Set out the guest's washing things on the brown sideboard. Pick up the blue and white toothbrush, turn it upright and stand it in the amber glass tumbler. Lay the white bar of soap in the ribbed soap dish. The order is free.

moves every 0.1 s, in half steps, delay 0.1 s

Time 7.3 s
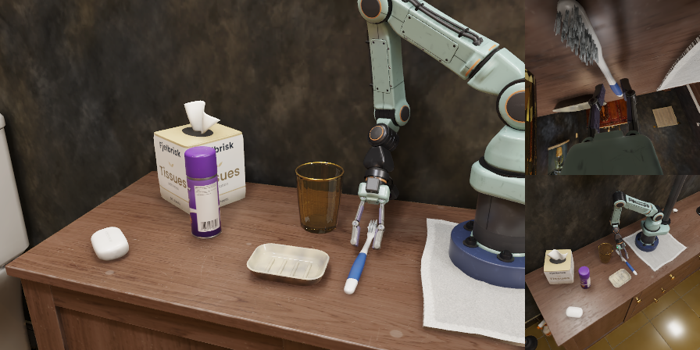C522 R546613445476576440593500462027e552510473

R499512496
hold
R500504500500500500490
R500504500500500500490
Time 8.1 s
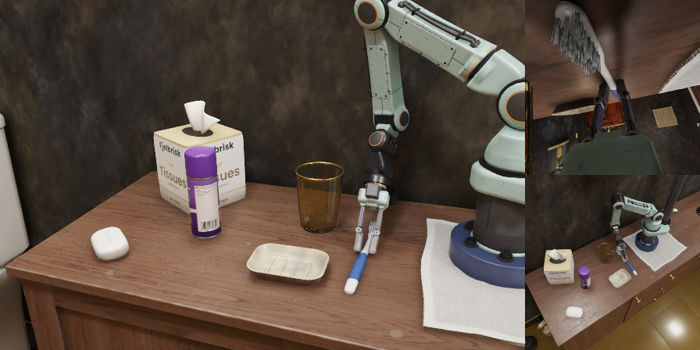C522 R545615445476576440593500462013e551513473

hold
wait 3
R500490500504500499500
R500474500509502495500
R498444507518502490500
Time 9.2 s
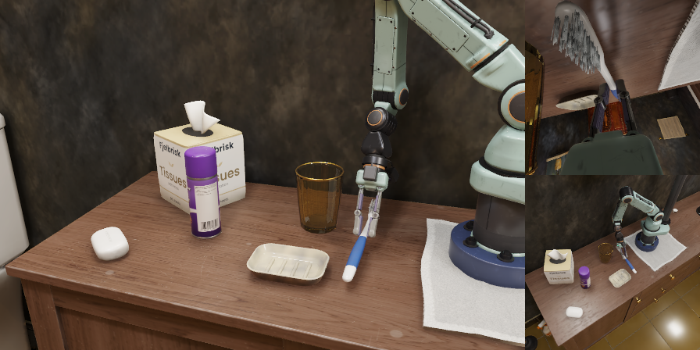C522 R545604447480585451592499461013e556498462

R481390546547506475500
R481390546548506476500
R481390546548506476500
R482390548548506476500
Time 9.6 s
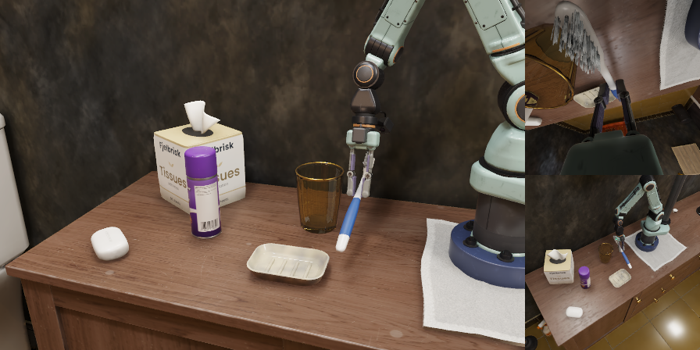C522 R542587454491596474591497458013e571481445

R481392549548506476500
R481396546548508476500
R479402543549506475500
R479412540548506474500
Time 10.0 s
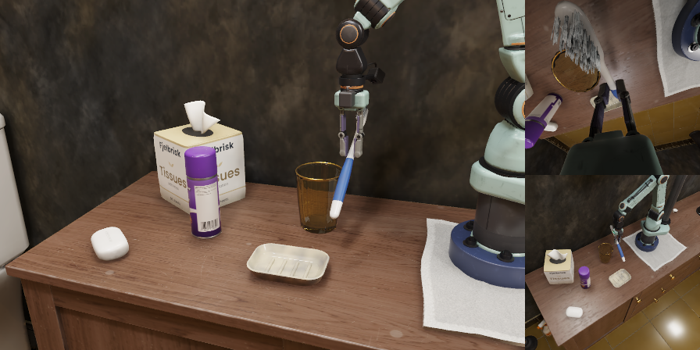C522 R539571462504600500589497455013e583476437

R476420537548506474500
R475432536547506475500
R473444533548506476500
R473454530548506476500
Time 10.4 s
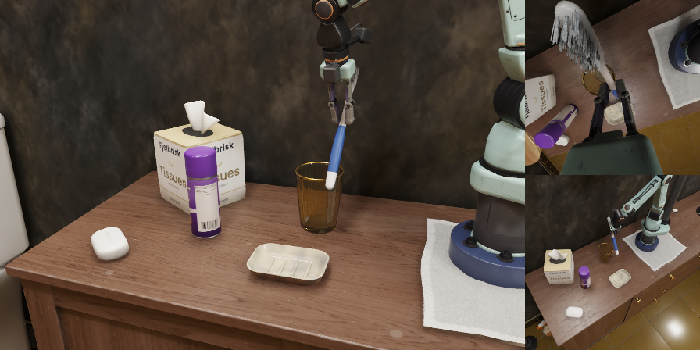C522 R536558468517595525587497451013e581477433

R472464528549506475500
R472474526547506475500
R474484521544506477500e421548456
R479490515535504482500
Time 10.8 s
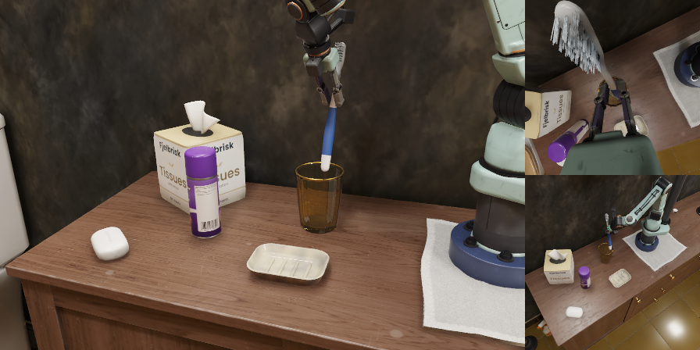C522 R531551472530583547585498448013e570482427

R485494510524502488500
R491496505515502493500
hold
R498500501
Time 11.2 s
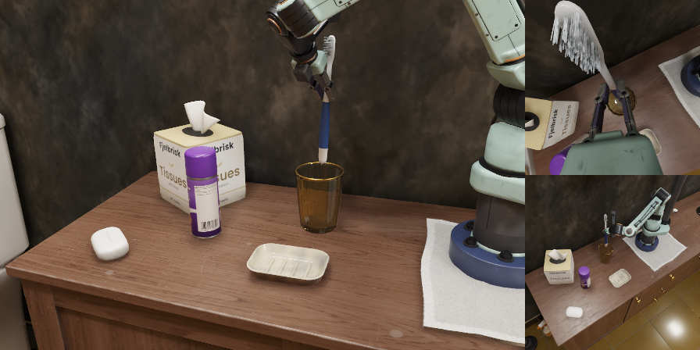C522 R528550474537572558584500446013e561487422

hold
hold
hold
R501512502
R503528503
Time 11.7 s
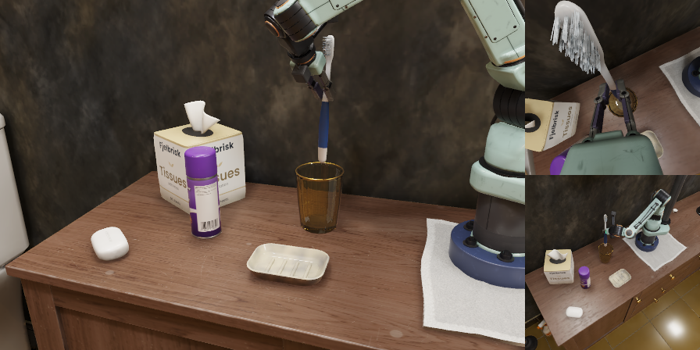C522 R528550474538571559584500446013e560488422

R505556506
R506580511
R509600514
R509610514
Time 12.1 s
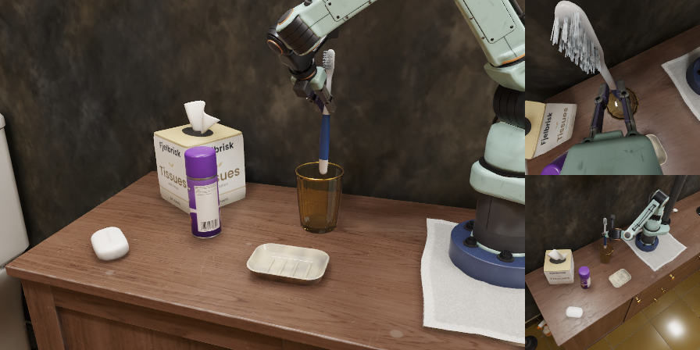C522 R529558476538571559584500446013e559489423

R509610514
R510602512
R509580511
R506558508498500501517
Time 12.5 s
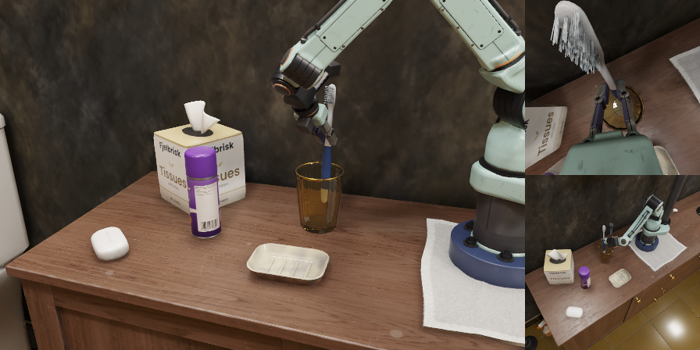C522 R530575478538571559584500446013e553493426

R504532505
R501516502
hold
hold
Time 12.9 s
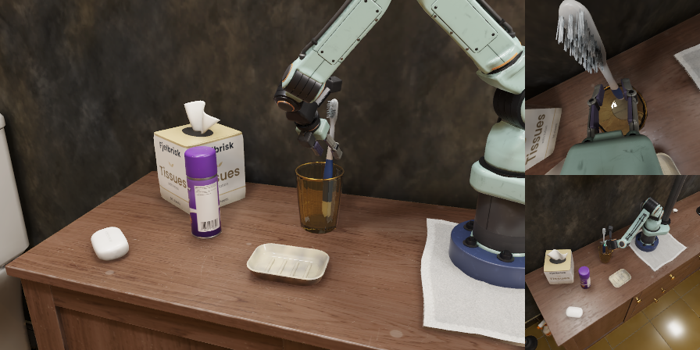C522 R531580478538571559584500446030e550496428

hold
hold
R496488495500500500503
R491474489500498500509
R479448474500496500500
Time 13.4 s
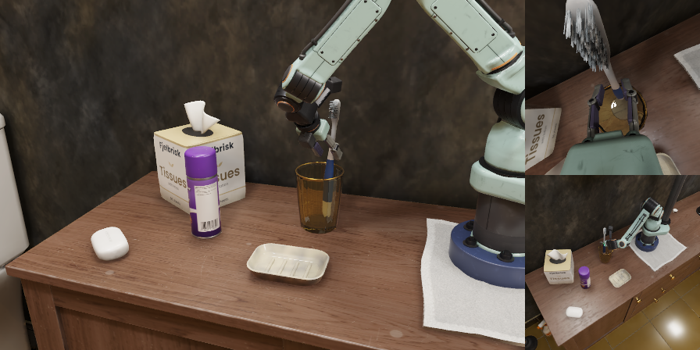C522 R531580478538571559584500446031e550496428

R466432458501492502500
R446442443503480500500
R430468436506466501497
R418496435507456502500
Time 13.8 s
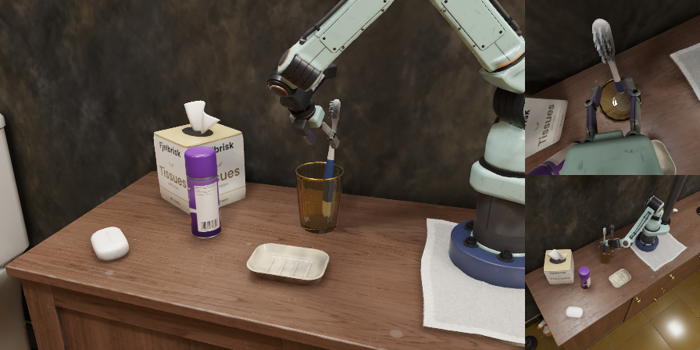C522 R526572473535571561586501449039e553493424

R413512437508450504496
R412522440508448504500
R410524444508448504500e485528463
R410528450508446504500e483532467
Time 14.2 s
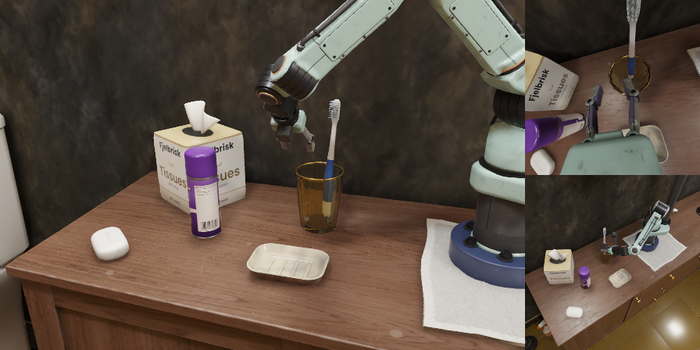C522 R514572464519569570596503471035e552496416

R408528454508448504497e482532471
R409530458508448504500
R407530462508448504500
R405532466508446504500
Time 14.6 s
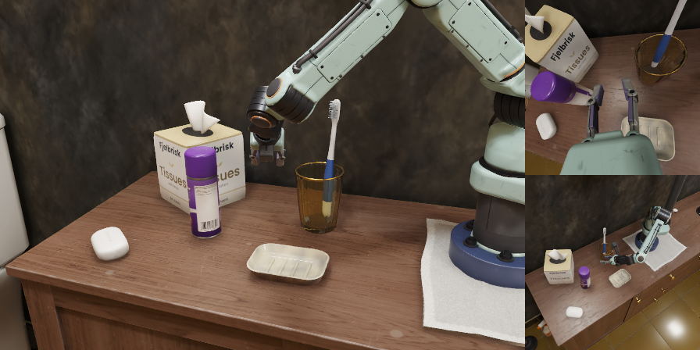C522 R500576456497566575600506499032e549501411

R406532471508446504500
R404534475508446504500
R404534477508448504497
R402536482508448504500
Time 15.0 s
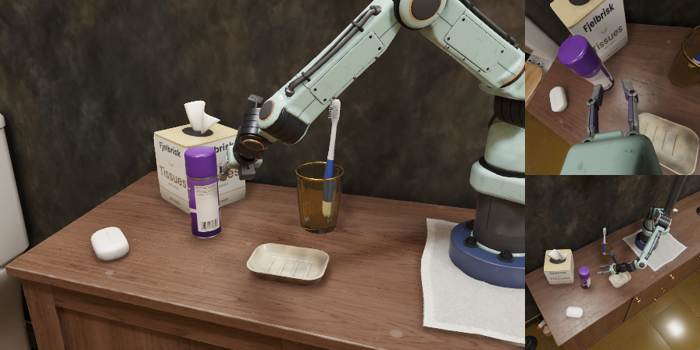C522 R485581451475562574596507527032e546507407

R402536484508448504497
R403538489508448504500
R401540493508446504500
R399540497508446504500
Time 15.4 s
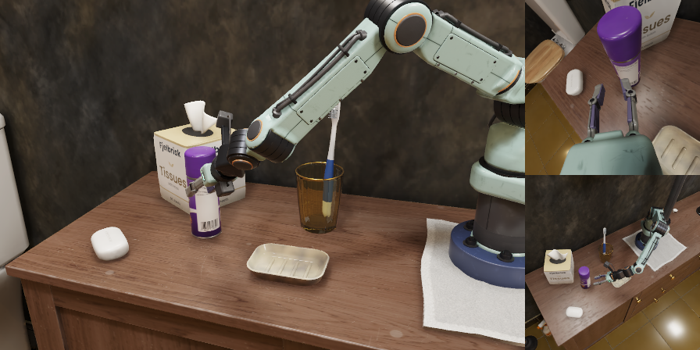C522 R470587448454558567585506553028e542514407

R400542501508446504500
R399542505508448504500
R400544507508448504497
R401542511508450504500
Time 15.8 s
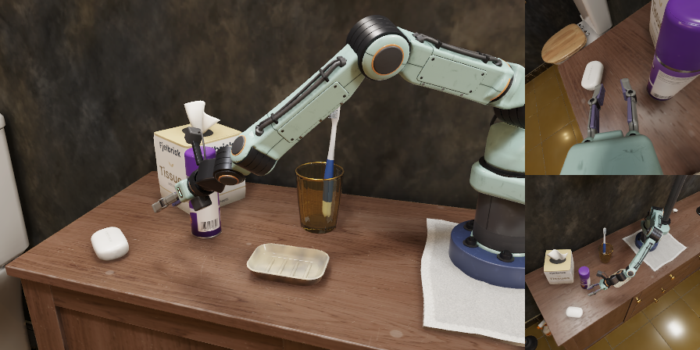C522 R454593448436555554566505575028e537523410

R405542513508450504500
R417536516505456503500
R432532514504464502500
R442526514504470502500
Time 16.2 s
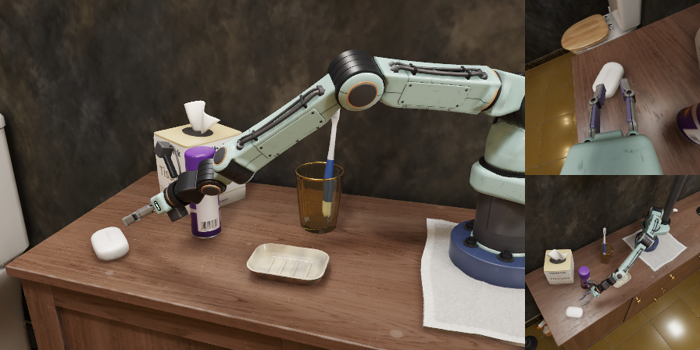C522 R439600449423552537544502590025e532535417

R448524512504474502500
R464516509
R479510506
R491504502500496500500
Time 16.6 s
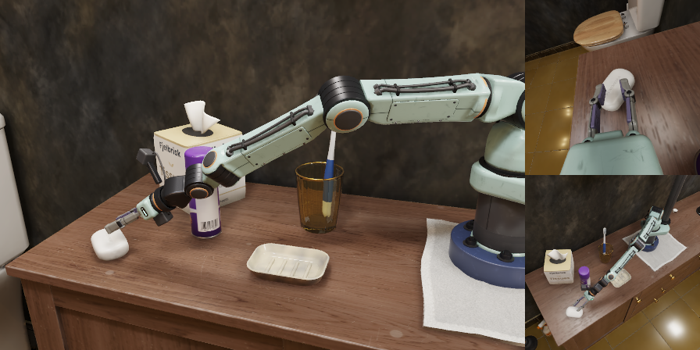C522 R431604451418550527531500595025e529545425

R497502500500498500500
R500500500
hold
hold
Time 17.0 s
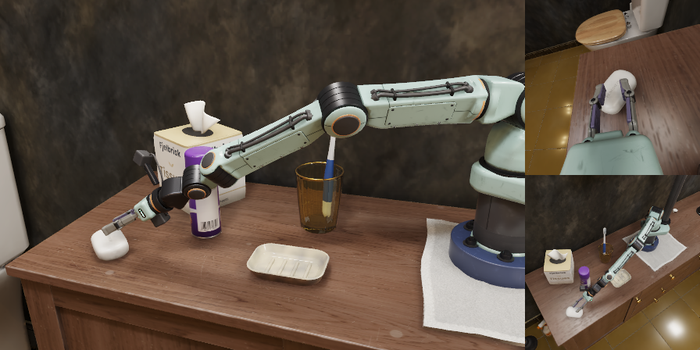C522 R430604452417550525529500596025e529546426

R500500500
R496504501
R494508502
R493510504
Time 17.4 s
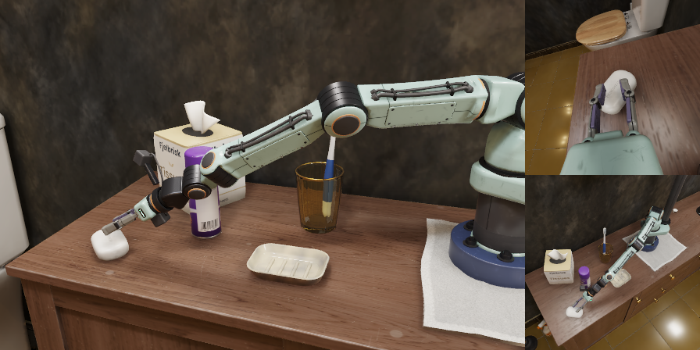C522 R430604452417550525529500596025e529546426

R493512504
R493512504
R493514504
R493514504
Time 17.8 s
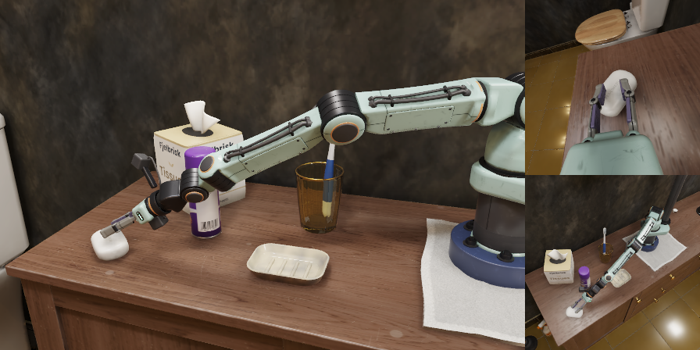C522 R428606452417550525529500596025e529549428

R494514502
R497514503
R498514501
R500514500
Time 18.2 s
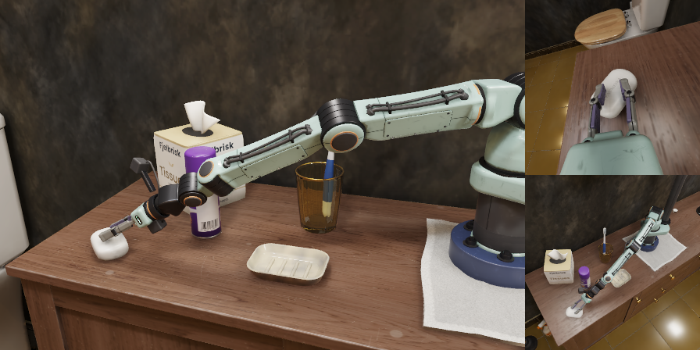C522 R427608453417550525529500596025e529553429

R500500500
hold
hold
hold
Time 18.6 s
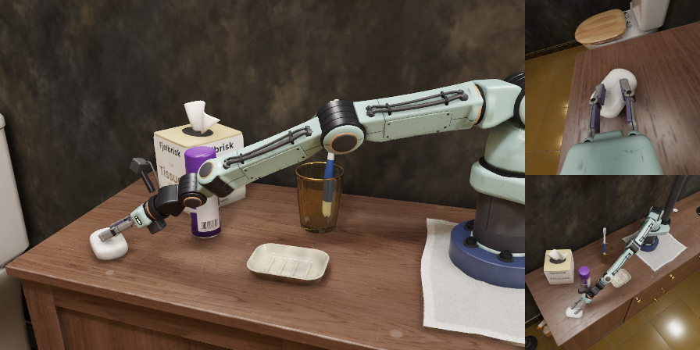C522 R427608453417550525529500596025e529554429

hold
hold
R512502493499500496500
R527502483498500491500
R550502467496500483500
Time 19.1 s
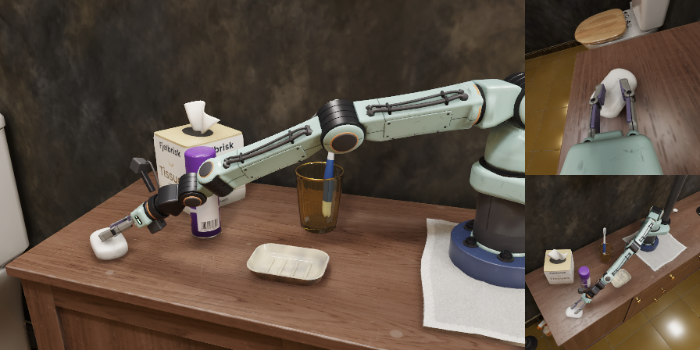C522 R428608453417550525529500596025e529553429

R570500453493500472500
R587500445491500466500
R594500441488500463500
R597500439488500463500
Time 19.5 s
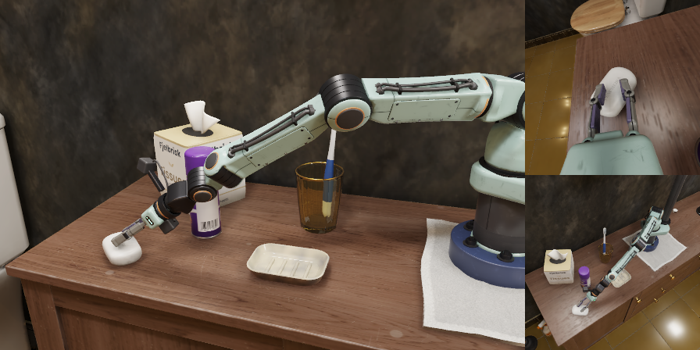C522 R436608447423560523529500596025e530541421

R596500437488500463500
R596500437490500462500
R593500440488500463500e526432479
R579500448490500469500
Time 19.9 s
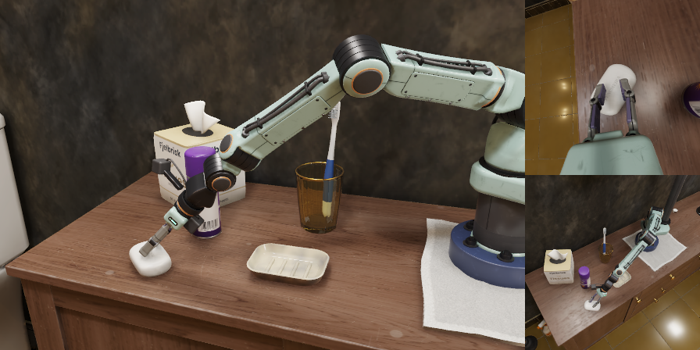C522 R451607437436575519529500596025e534527414

R559500462493500475500
R537502475
hold
hold
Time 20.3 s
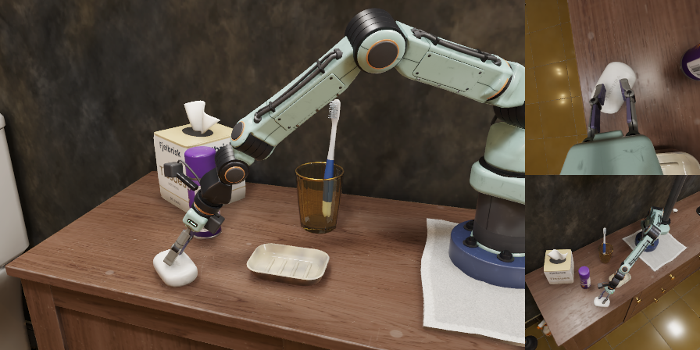C522 R462607430448584516529500596025e537520412

hold
hold
R498502501
R498500501500500500504
R498488501
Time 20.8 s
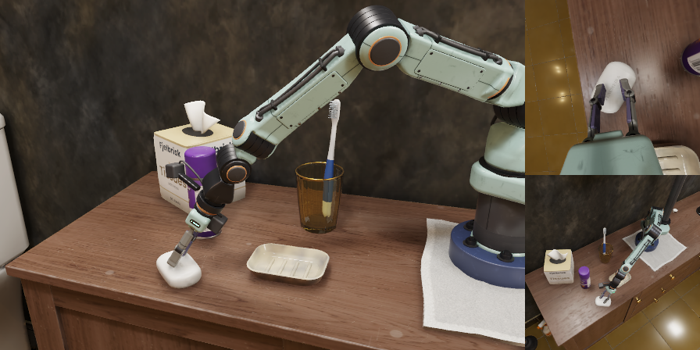C522 R463607430449585515529500596025e538519412

R498474501499502498515
R497456503496508495500
R498446501492518491509
R497456500489530486500
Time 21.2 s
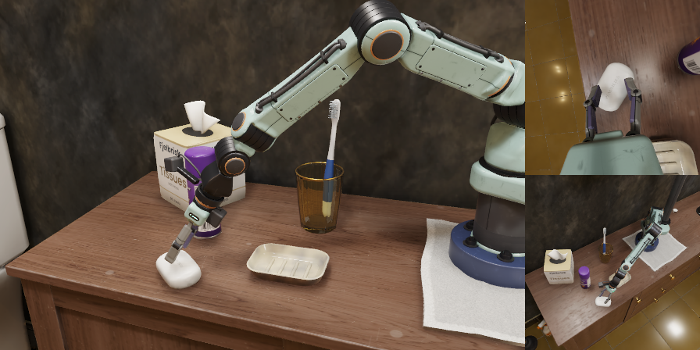C522 R463604430451586515531500595042e538517412

R499476498486538480510
R497494500485542479500
R499502498484544477511
R499504498482546478500
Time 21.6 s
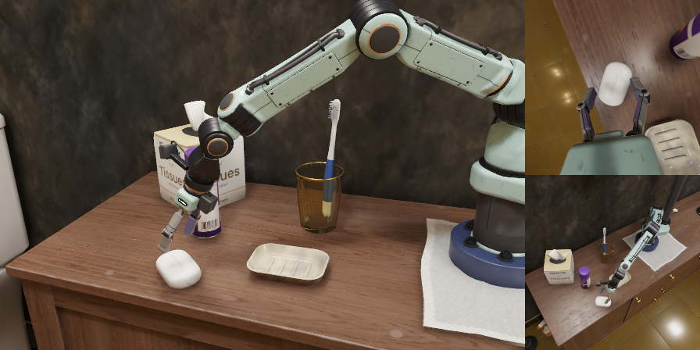C522 R463599430462591517548503587059e538516415

R500504497482546478512
R499504498482546478500
R499506498484544477510
R499506498484540477500
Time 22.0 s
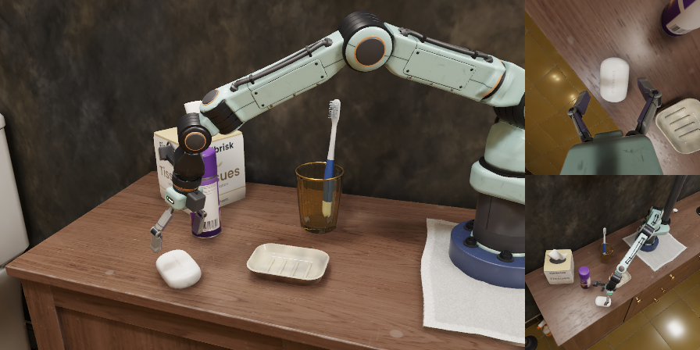C522 R462600429478596516569504573078e535521419

R499504498486536480505
R499502498487530485500
R499502498491524489500
hold
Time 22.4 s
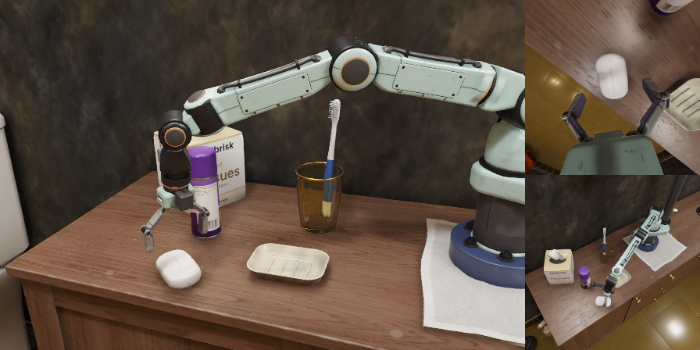C522 R462601429491599512581501558087e532529425

hold
R500500500499502498500
hold
hold
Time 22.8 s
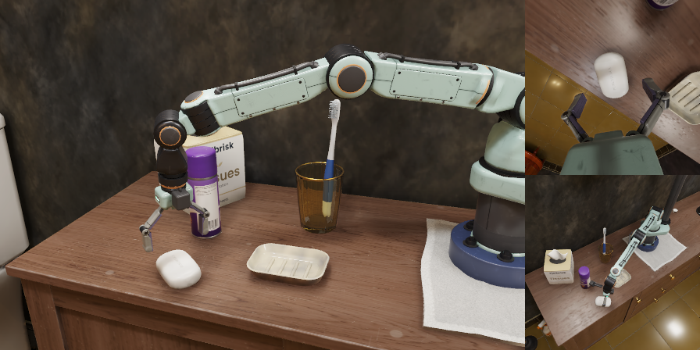C522 R462601429493599510584500554087e531532426

hold
R500512500
R500526500500502500496
R500548500500504500500
R498562501500506500487
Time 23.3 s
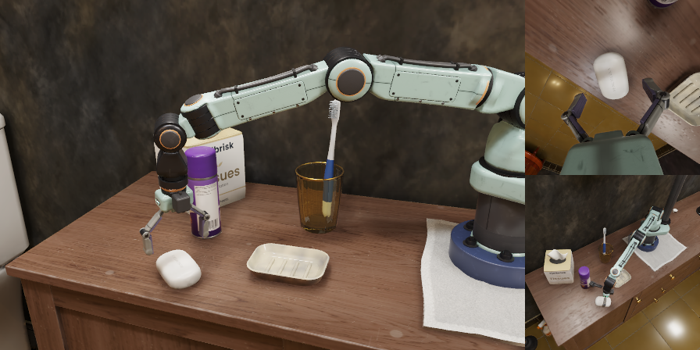C522 R462603429494599510584500554086e531533426

R498562501
R498552501
R500532500
hold
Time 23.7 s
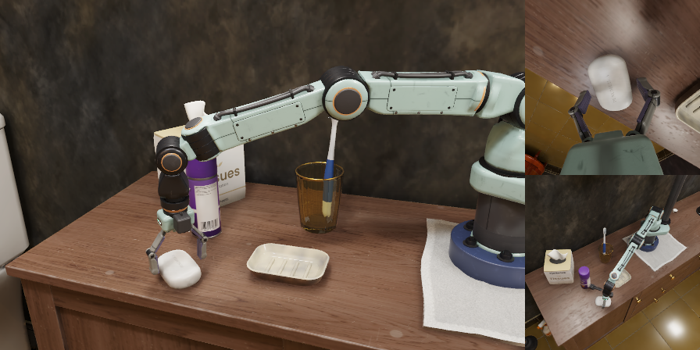C522 R462612429494599510586500552074e530540427

R500506500
R500502500500500500466
hold
hold
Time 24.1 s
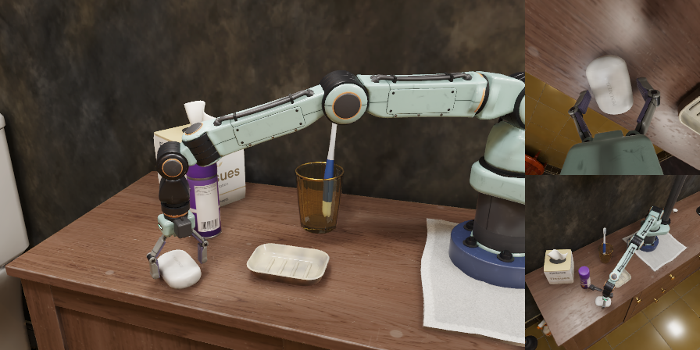C522 R462613429494599510586500552074e529542427

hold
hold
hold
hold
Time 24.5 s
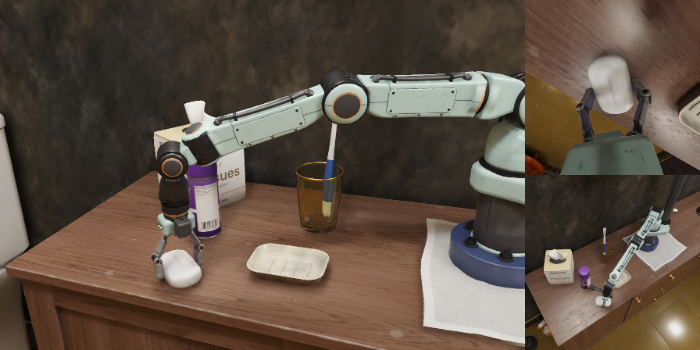C522 R462613429494599510586500552059e529542427

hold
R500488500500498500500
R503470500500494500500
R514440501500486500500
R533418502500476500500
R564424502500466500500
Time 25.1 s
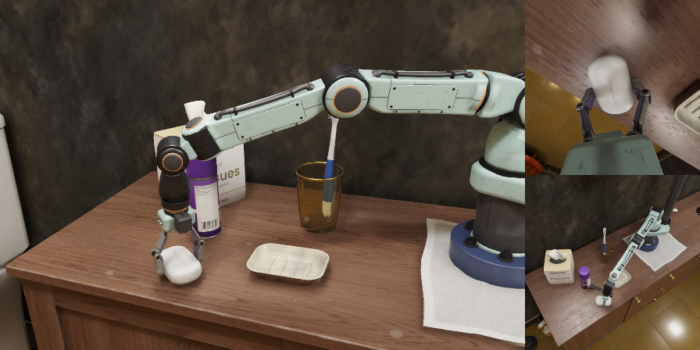C522 R462610429494599510584500554058e530538427

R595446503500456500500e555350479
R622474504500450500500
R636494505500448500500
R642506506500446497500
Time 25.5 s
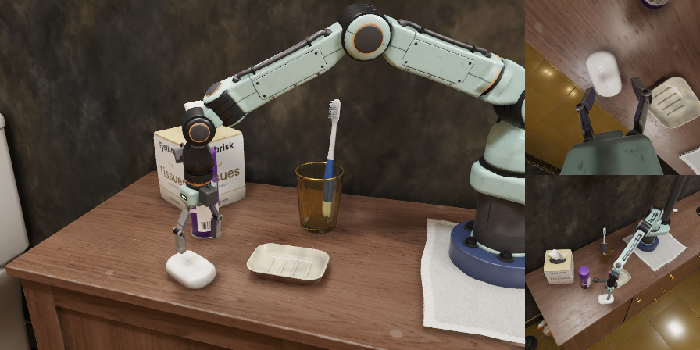C522 R474600429491599509571501570056e537515423

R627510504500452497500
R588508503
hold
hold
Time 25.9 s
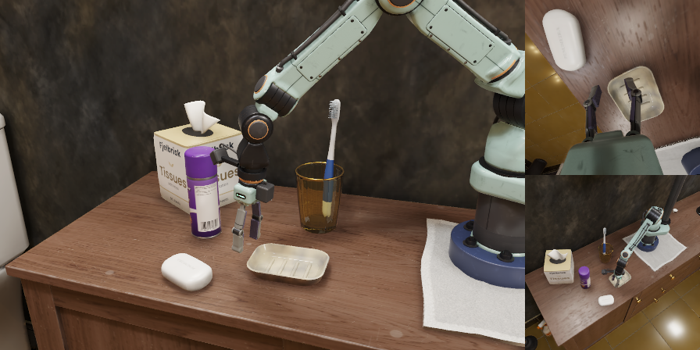C522 R493601430489599506551500586040e545502420

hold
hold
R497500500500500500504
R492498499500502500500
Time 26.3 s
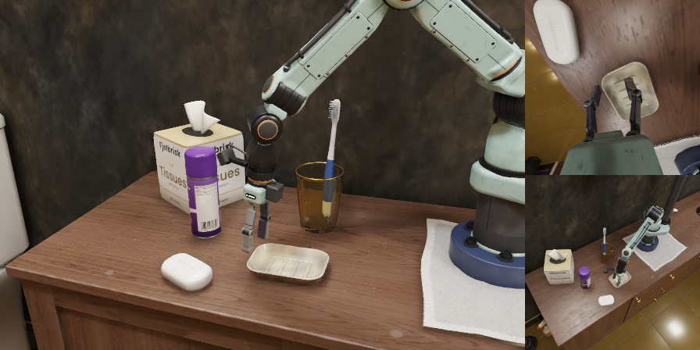C522 R495601430489599506549500587040e546501420

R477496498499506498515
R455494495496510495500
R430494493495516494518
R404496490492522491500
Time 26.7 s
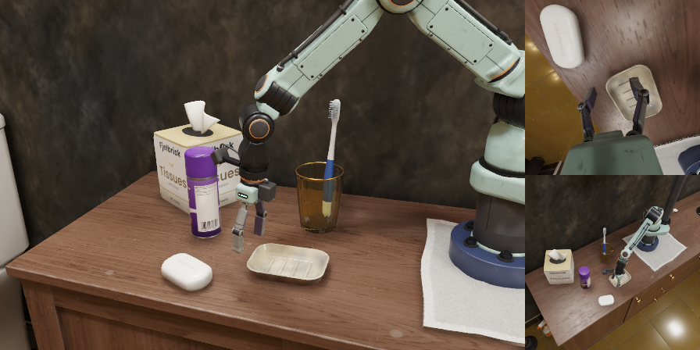C522 R491600430491599505551500586057e545503420

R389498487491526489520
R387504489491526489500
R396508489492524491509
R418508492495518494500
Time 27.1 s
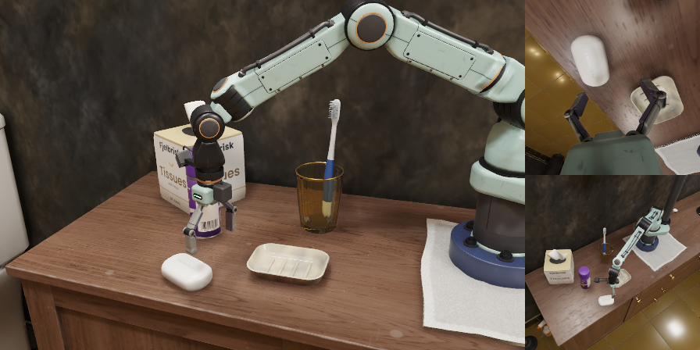C522 R475600428497600502562500578085e537515425

R444506494496514495500
R467504498
R484502500
hold
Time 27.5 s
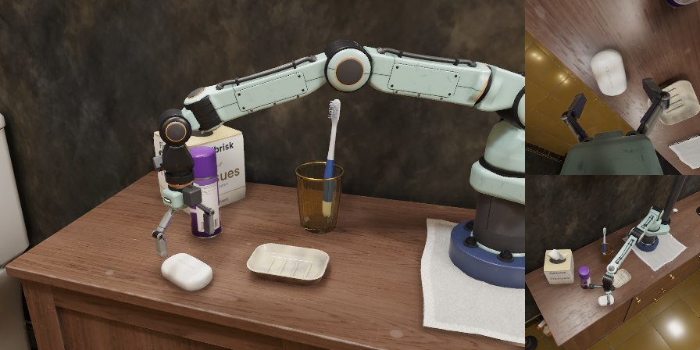C522 R466602427500600500568500573087e531531430

hold
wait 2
R500510500
R500524500500500500495
R500546500
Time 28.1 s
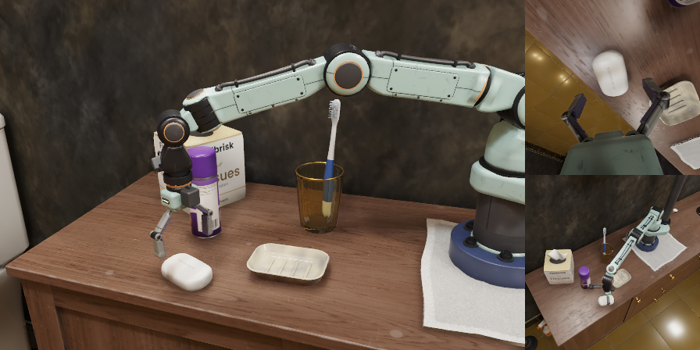C522 R466602427500600500568500573087e530532430

R500560500500500500487
R500560500
R502550499
R502532499
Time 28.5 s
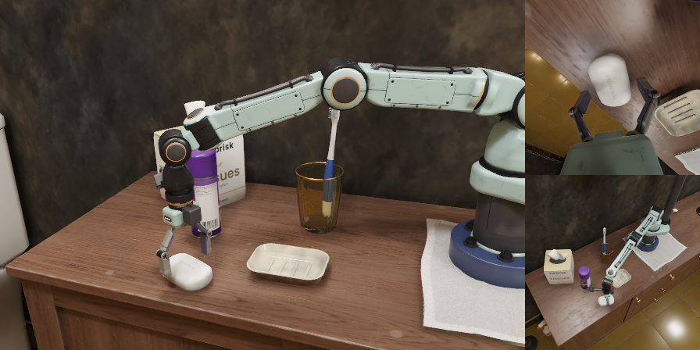C522 R466611427500600500568500573074e530537430

hold
hold
R500502500500500500466
hold
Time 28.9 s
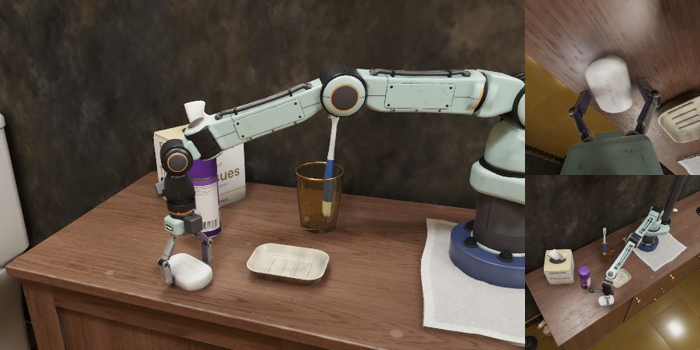C522 R466613427500600500568500573074e529540430

hold
hold
hold
hold
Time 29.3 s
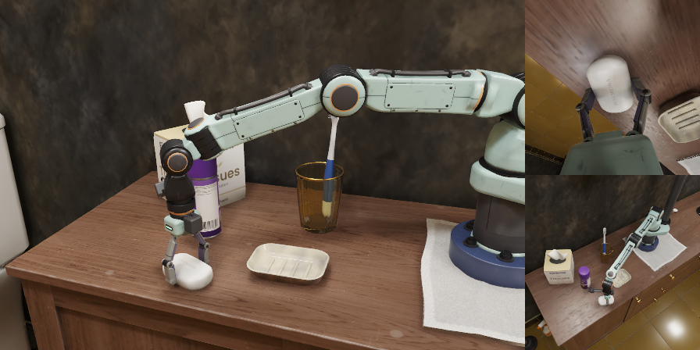C522 R466613427500600500568500573059e529540430

R500490500
R500476500500498500500
R506450501500494500500
R517430502500490500500
R547428503500482500500
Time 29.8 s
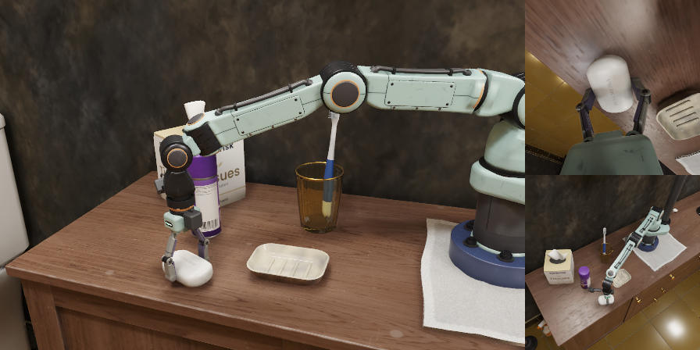C522 R466611427500600500567500574058e530538430

R580440507500474500500
R611462510500468500500
R629482513500466500500
R639498513499464498500
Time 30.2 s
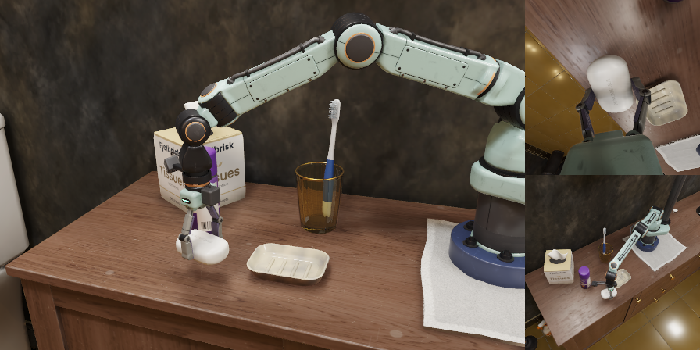C522 R475601428500600500558500581058e535519426

R639508513499464498500
R631514512500468497500
R617516510502472499500
R592516508502478499500
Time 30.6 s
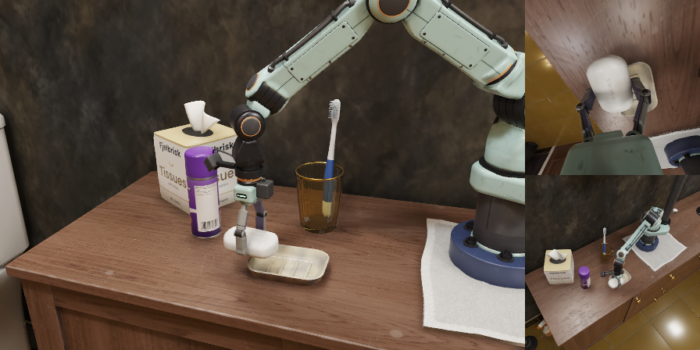C522 R496601430499600500542501591058e544504420

R568512507500482500500
R539508504
hold
R507500499
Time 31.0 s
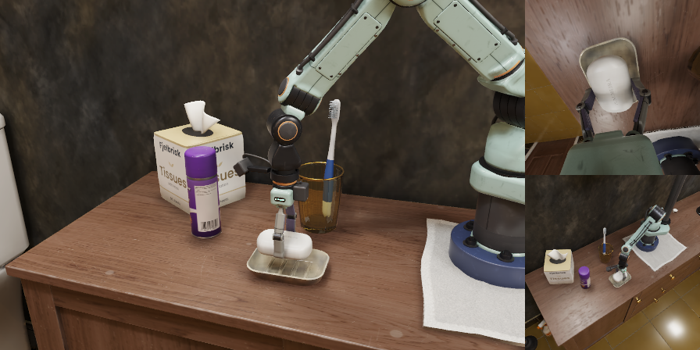C522 R509604431499600500532500595058e548500418

hold
hold
hold
R500506500
R500516500
